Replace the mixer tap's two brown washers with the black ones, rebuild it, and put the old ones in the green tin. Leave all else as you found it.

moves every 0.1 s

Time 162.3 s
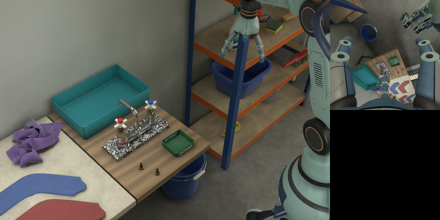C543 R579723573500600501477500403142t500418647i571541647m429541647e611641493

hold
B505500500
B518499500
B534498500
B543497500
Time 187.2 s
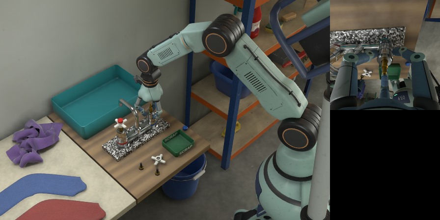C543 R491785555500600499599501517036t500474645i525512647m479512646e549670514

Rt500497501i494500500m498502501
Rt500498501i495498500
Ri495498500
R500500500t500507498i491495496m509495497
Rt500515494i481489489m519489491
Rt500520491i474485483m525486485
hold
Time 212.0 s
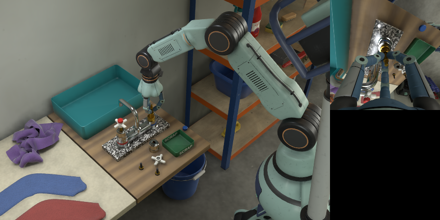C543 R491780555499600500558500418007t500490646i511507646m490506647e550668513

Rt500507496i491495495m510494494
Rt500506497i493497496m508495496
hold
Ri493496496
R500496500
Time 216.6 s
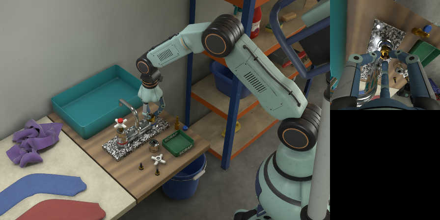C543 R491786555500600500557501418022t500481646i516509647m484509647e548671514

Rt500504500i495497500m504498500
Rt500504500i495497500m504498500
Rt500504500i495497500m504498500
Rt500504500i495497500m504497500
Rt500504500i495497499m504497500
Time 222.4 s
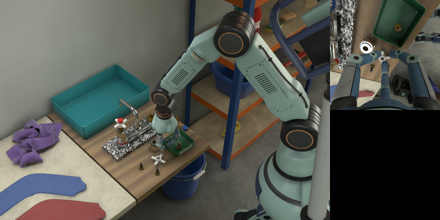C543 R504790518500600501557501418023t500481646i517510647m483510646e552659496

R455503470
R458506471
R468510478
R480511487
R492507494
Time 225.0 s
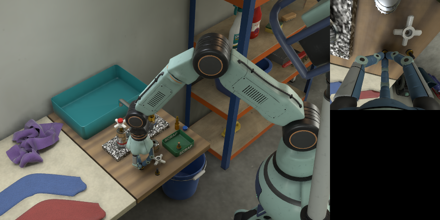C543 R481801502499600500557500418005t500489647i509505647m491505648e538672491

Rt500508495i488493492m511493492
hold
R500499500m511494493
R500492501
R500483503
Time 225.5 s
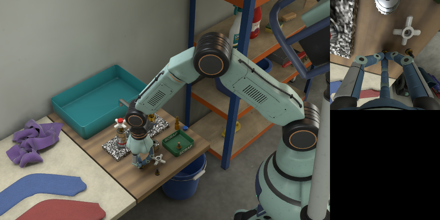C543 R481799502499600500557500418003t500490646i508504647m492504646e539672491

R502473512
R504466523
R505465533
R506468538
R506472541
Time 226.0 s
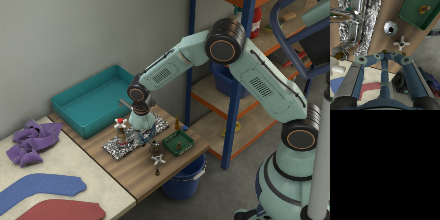C543 R484782518499600500557501418003t500490646i508504647m492504646e547663496

R507474542
R507477544
R507482546
R507488547
R508493548
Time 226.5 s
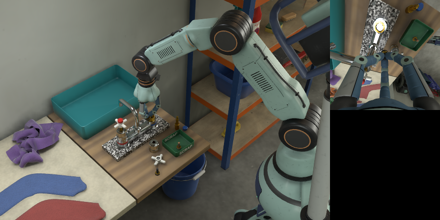C543 R488772542499600500557500418003t500490646i508504646m492504646e552662505

R507505542
R505516533
R503521520
R501519509
R500511503
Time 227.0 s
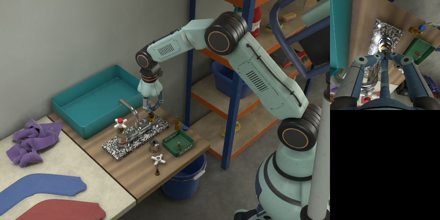C543 R491779555500600500557500418003t500490646i508504646m492504646e550668513

R500504500
hold
hold
R500504500
R501508500
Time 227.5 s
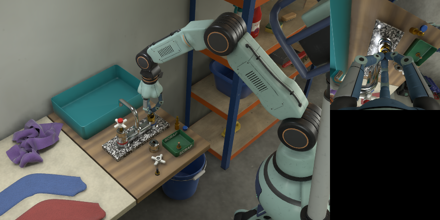C543 R491782555500600500557501418003t500490646i508504646m492504646e550668513

R501510499
R500510499
R500509500
R500507500
R500504500
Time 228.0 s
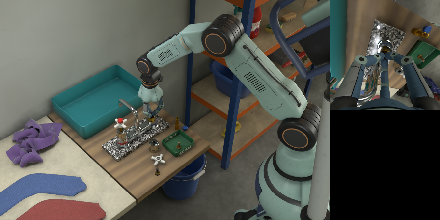C543 R491786555500600500557501418003t500490646i508504646m492504646e548671514

hold
hold
Rt500506497i492495496m508496496
R500499500t500502499i497498499m503499499
R500498500t500499500i501501500m499501500
R500497500t500497500i502501500m497501500
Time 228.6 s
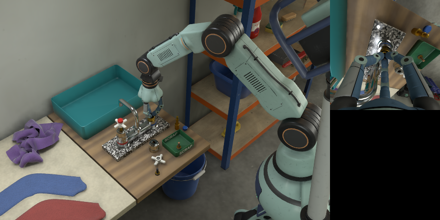C543 R491786555500600500557501418005t500489646i509505647m491505647e548671514

R500492500t500495499i504502499m496502499
R502486500t500489500i511506499m491506499
R508483500500502500500t500492501i509505500m492505500
R516484501500506500500m495504501
R530490501500512500500t500499500i502501500
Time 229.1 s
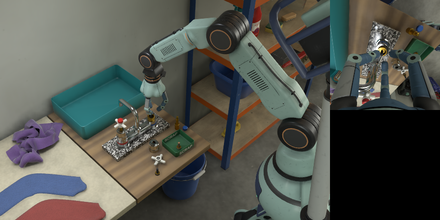C543 R494779555499600501554501416026t500479647i518510646m482510646e552666513

R542497501500516500500
R547505502500518500500
R544512502500516499500
R531516501500511499500
R517516500500507500500
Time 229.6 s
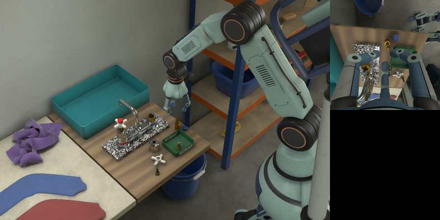C543 R516782555499600501529501404027t500478646i519510646m482511647e561658512

R506510500
hold
hold
R500500500
R500502500
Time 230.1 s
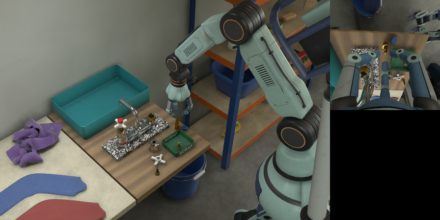C543 R517785555499600501526501404027t500478646i519510646m482511647e561659513

R500508500
R500515499
R500521499
R499523500
R500520500
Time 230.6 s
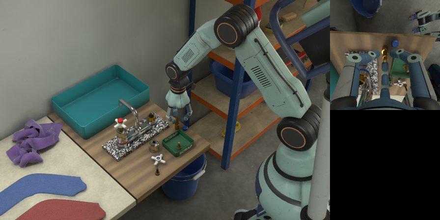C543 R517795555499600501526501404027t500478646i519510646m482511647e557663516

R500513500500500500500
R500506500
hold
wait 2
Rt500504500i496498500m505497499
hold
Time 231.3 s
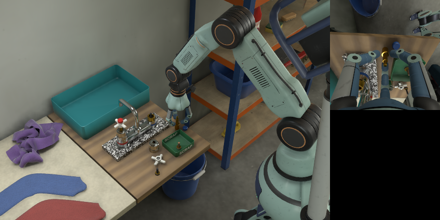C543 R517797555499600501526501404025t500479646i518510646m483510647e556665517

Rt500504500i496498500m504497500
Rt500504500i496498500m504498500
Rt500504500i496498500m504498500
Rt500504500i496498500m504498500
Rt500504500i496498500m504498500
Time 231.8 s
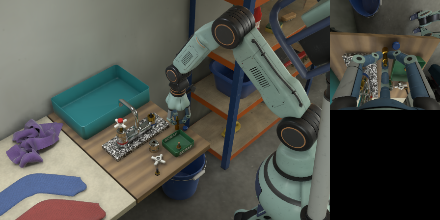C543 R517797555499600501526501404011t500486646i512507646m489507647e556665517

Rt500504500i496498500m504497500
Rt500501500i499500499m501499499
Rt500503498i495497497m506497497
Rt500506496i491495494m510494494
Rt500508496i489494494m512493493
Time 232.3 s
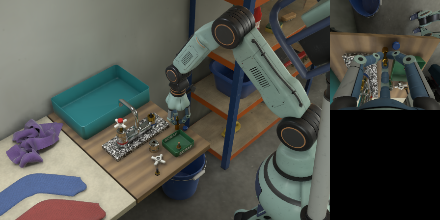C543 R517797555499600501526501404008t500488646i511506646m490506647e556665517

R500495500m511494493
R499486500
R494475500500498500500m510494494
R485463499500494500500
R475459499500490500500
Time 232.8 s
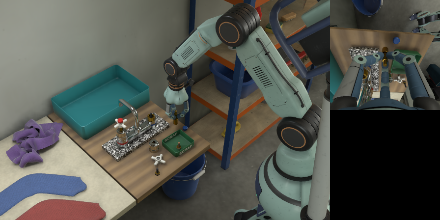C543 R514787555499600501530501405007t500488646i511506646m491506646e559661514

R467461499500487500500
R461467499499486500500
R458474499499484500500
R463485500500486500500
R474497500500490500500
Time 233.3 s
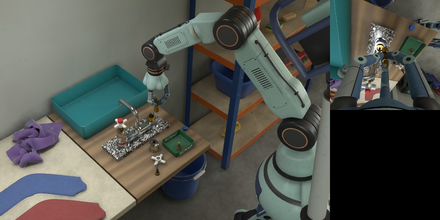C543 R495771555500600500554500416007t500488646i511506646m491506646e555662511

R485503500500495500500
hold
hold
R501499500500500501500
R500500500
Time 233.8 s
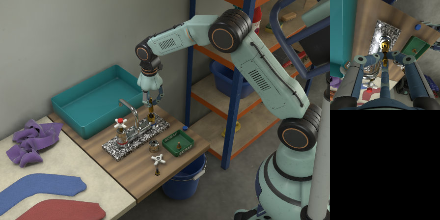C543 R491772555499600500557500418007t500488646i511506646m491506646e553665512

hold
R500503499
R500507499
R500512500
R500514500
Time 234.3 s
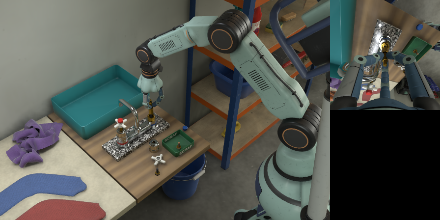C543 R491775555499600500557501418007t500488646i511506646m491505646e552666512

R500514500
R500512500
R500508500
hold
hold
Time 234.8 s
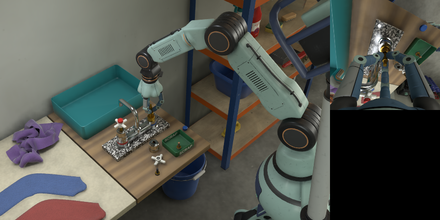C543 R491780555499600500557501418007t500488646i511506646m491506646e550668513

hold
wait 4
Ri490496495m509494495
R500499500t500503499i496498498m504497498
R500498500t500499500i501500500m499500500
R500497500t500497500i502501500m498501500
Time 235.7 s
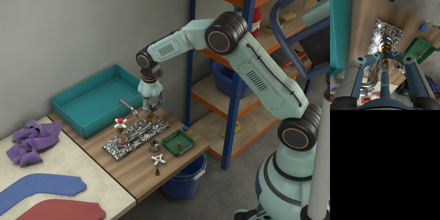C543 R491780555499600500557501418010t500487647i512506646m489506647e550668513

R500491500t500496500i504502500m497502500
R500484500t500487500i511507500m488507500
R500474499t500483500i515509500m484510500
R501468497500502499500
R502475488500508499500m492504500
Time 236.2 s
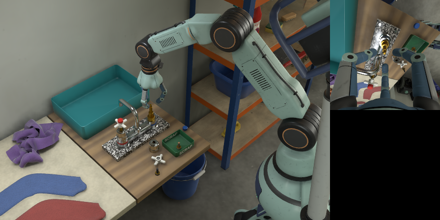C543 R491768554499600500555501417044t500469646i526515646m474515647e554663511

R502489478500515500500
R502504468500522500500
R504517461500527500500
R504528460500528500500
R504533463500526500500
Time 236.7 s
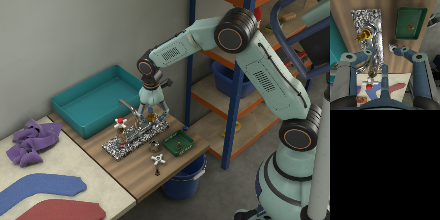C543 R492775535499600501514501401048t500468646i528516646m472516647e555659503

R503537469499521500500
R502539475499517500500
R501532485500511500500
R501523493500505500500
R501512498
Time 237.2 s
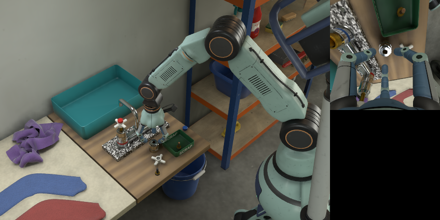C543 R493791526500600501492501400048t500468646i528516646m472516647e548664501

hold
hold
hold
R500505501
R500511501
R500517501
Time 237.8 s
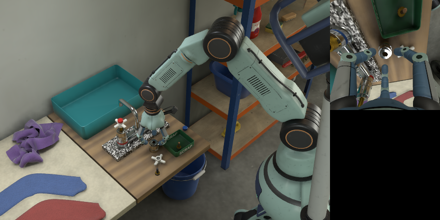C543 R493794526500600501492500400048t500468646i528516646m472516647e547666502

R500519500
R500515500
R500509500
R500504500
hold
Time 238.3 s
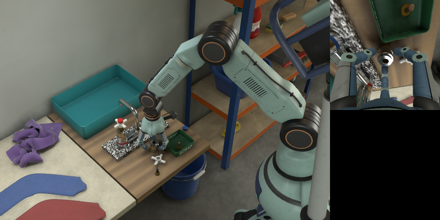C543 R493801526500600501492500400048t500468646i528516646m472516647e544670503

hold
hold
Rt500505500i496498500m505498500
hold
Rt500505500i496498500m505498500
Rt500505500i496498500m505497500
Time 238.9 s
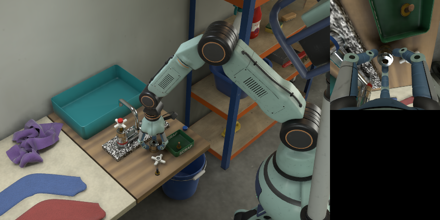C543 R493801526500600501492500400037t500474646i524513646m477514647e544670503

Rt500504500i496498500m504497500
Rt500499500i496498500m505497500
Rt500499500i500501500m502499500
Rt500509497i491495496m510494495
Rt500517493i481489490m520489489
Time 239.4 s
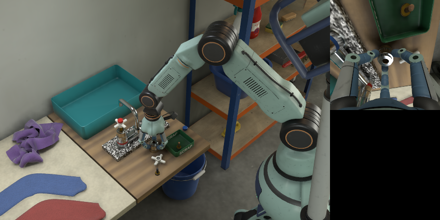C543 R493801526500600501492500400030t500477646i521512646m481511646e544670503

Rt500522490i473485484m526485483
R500495500
R500486501
R500473503500499500500m525487485
R500459507500496500500
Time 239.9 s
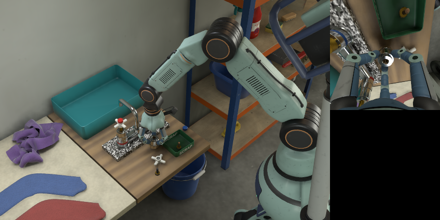C543 R493795527500600501493500400028t500478646i521512646m482510646e546666502

R499453514500490500500
R498452521500485500500
R496455528500481500500
R496459534500476500500
R496466539500473499500
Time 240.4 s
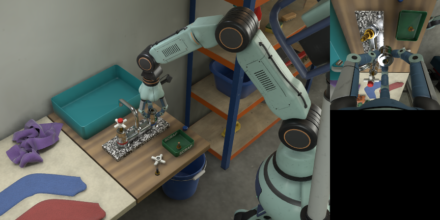C543 R492768541499600500528501404028t500478646i521512646m482510646e556658503

R496473541500472499500m526488485
R496485535500476500500
R497497524500483500500
R498503513500490500500
R500503505
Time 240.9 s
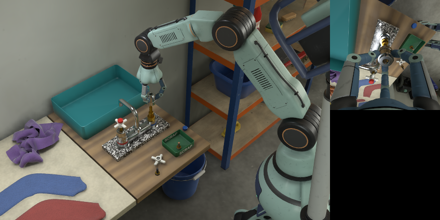C543 R491764555500600500558500418028t500479646i521512646m482510646e555662510

hold
hold
hold
hold
R499507500
R498516500
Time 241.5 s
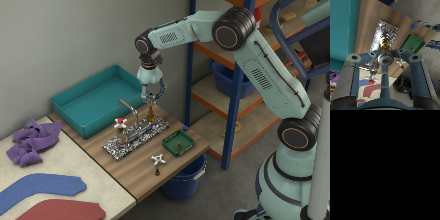C543 R491765555500600500557500418028t500479646i521512646m482510646e555662510

R498522500
R499525500
R500526500m526489485
R500525500
R500521500
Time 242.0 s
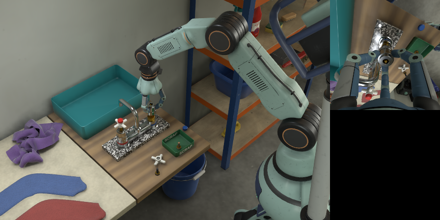C543 R490777555500600500557500418028t500479646i521512646m482511646e550668513

R500517500
R501512500
R500509500
R500505500
hold
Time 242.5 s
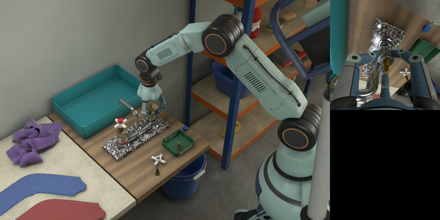C543 R490784555500600500557500418028t500479645i521513646m482511646e548670514

hold
R501501501500514500500
R501501501500530500500
R501501500500544500500
R501501500500553500500
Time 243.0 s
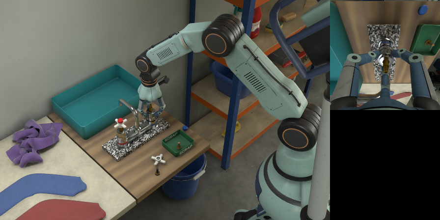C543 R490784555500600500512500401028t500479646i521512646m482511646e548670514

R502501500500558500500
R502501499500558500500
R501501499500558500500
R501501499500558499500
R501501499500559499500
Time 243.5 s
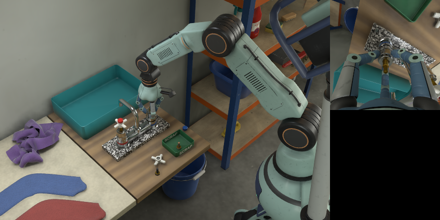C543 R491784555500600501418501442028t500479646i521512646m482511646e548670514

R500501498500558500500
R500501498500558500500
R499501499500558500500i473486484m526490485
R499501499500559500500
R499501499500559500500
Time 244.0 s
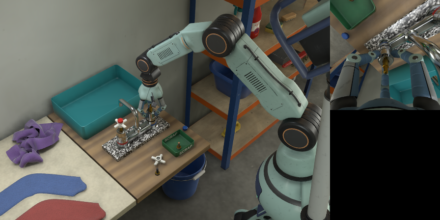C543 R491785555500600500410500544028t500479646i521512646m482511646e548670514

R498501499500559500500
R498501500500558500500
R498500500500558500500
R498500500501559500500
R498500501501559500500
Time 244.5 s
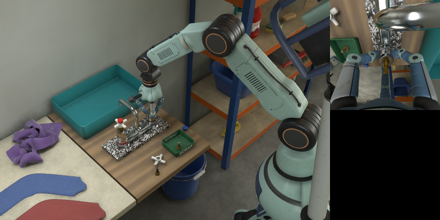C543 R491785554500600500497500600028t500479646i521512646m482511646e548670514

R498500501500559500500
R498500502500558500500
R498500502500557500500
R499500502500550500500
R499500502500538500500
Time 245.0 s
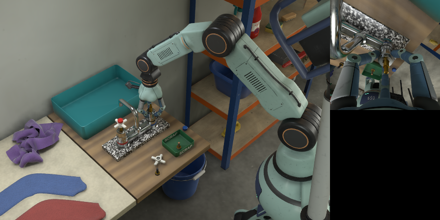C543 R491785554499600499581501559028t500479646i520513646m482511646e549670514

R500500502501522500500
R500500502501508500500
hold
hold
Rt500510496i486493494m514495494
R500500503500498500500t500501500i499500500m501500500
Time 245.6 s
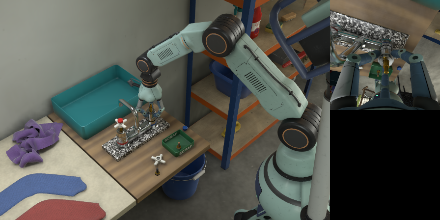C543 R491785554499600500588501548029t500478646i521513646m481511646e549670514

R500501503500495500500t500498500i502501500m498501500
R500501502500490500500t500496500i504502500m497502500
R500501502500478500500i504502500
R500500501500467500500t500498500i502501500m499502500
R500500500500456500500m500502499
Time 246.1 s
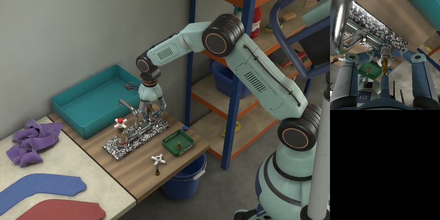C543 R491785555500600500562501579038t500474646i524515646m477513647e548670514

R500500500500447500500t500499500m498502500
R500500500500444500500t500498500
R500500500500443500500t500498500i501500500
R500500500500444500500
R500500500500444500500t500499500m499500500
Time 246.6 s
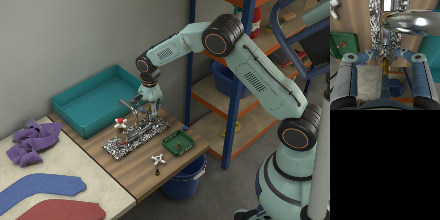C543 R491785555500600500463500593042t500471646i525515646m476515647e548670514

R500500500499444500500
R500500500499443500500
R500500500500444500500
R500500500500443500500
R500499500500443500500
